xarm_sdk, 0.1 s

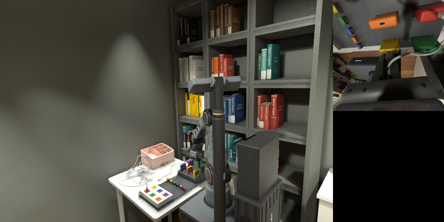R 306 -123 134, -9 18 -98, -2 -98 -18, 10. Base. Camera -495 832 762, 74 -65 -18, -67 -74 -6
arm.set_servo_cartesian([305.8, -123.1, 133.8, -169.8, 5.4, 0.1])
arm.set_gripper_position(91)
base.move(0.0, 0.0, 0.0)

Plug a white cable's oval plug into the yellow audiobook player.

arm.set_servo_cartesian([305.8, -123.0, 128.7, -169.8, 5.4, 0.1])
arm.set_gripper_position(7)
